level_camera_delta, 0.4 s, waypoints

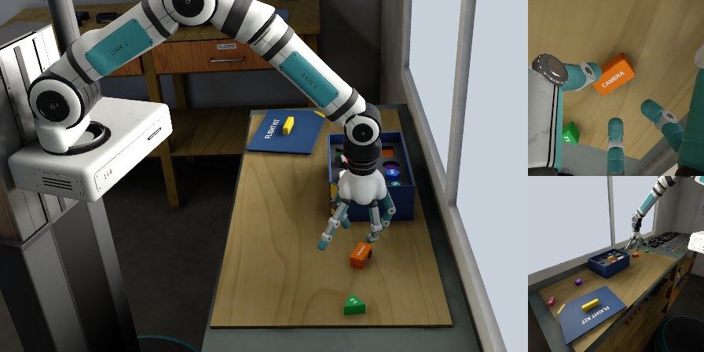R 150 811 1104, 0 100 0, 84 0 -55, 56, tips 0 -36 147, 111 -36 131, 21 29 147, -22 29 147, -112 -36 129. Base. Camera 1708, -4 52 86, 100 8 0

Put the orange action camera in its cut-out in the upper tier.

R500536493500495499499t500500500i502499498m500500501r500500500l500500501 B500500500
